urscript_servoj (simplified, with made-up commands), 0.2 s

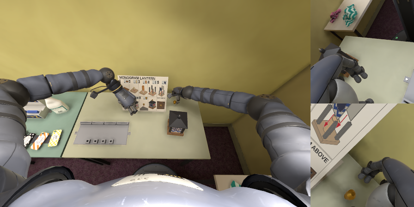R joints 63 27 -101 70 35 -36 63, 623 -128 65, 0 0 -100, 97 23 0, 55, tips 15 12 124, 24 82 126, 7 82 125, -10 40 66, -21 39 59. L joints 74 44 -100 88 119 -65 -94, 453 166 176, 1 -1 -100, 56 83 0, 39, tips 15 -20 124, 24 -74 126, 6 -74 125, -10 -40 66, -21 -39 59. Torso joints 787. Base. Camera 121 3 757, 55 2 -84, 4 -100 0
right: servoj([1.0959, 0.4736, -1.7608, 1.2237, 0.6112, -0.6262, 1.0960])
right: rq_move(109)
right: set_thumb([0.015, 0.012, 0.124])
right: set_index([0.024, 0.082, 0.126])
right: set_middle([0.007, 0.082, 0.125])
right: set_ring([-0.010, 0.040, 0.066])
right: set_little([-0.021, 0.039, 0.059])
left: servoj([1.2921, 0.7691, -1.7427, 1.5275, 2.0773, -1.1425, -1.6399])
left: rq_move(151)
left: set_thumb([0.015, -0.020, 0.124])
left: set_index([0.024, -0.074, 0.126])
left: set_middle([0.006, -0.074, 0.125])
left: set_ring([-0.010, -0.040, 0.066])
left: set_little([-0.021, -0.039, 0.059])
set_torso([0.787])
set_base([0.000, 0.000, 0.0000])

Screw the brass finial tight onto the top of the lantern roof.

right: servoj([1.0890, 0.4725, -1.7577, 1.2207, 0.6004, -0.6239, 1.1010])
right: set_middle([0.007, 0.081, 0.125])
right: set_little([-0.022, 0.039, 0.059])
left: servoj([1.2931, 0.7673, -1.7434, 1.5272, 2.0764, -1.1429, -1.6367])
set_base([0.000, 0.000, 0.0001])
